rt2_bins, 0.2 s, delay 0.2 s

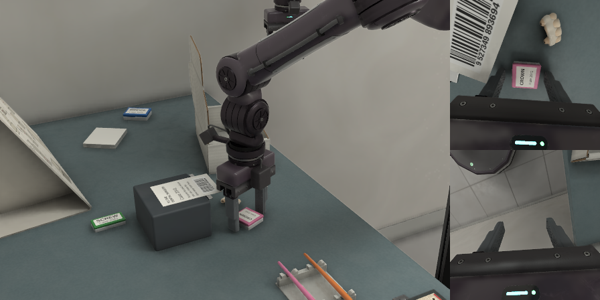R 306 -334 156, 0 -1 -100, 100 4 0, 70. L 501 182 16, -1 0 -100, -78 -62 1, 66. Base. Camera 650 1084 614, -11 -89 -45, -99 14 -3

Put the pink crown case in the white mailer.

0 128 128 128 128 128 128 92 128 128 127 127 127 128 132 128 128 128
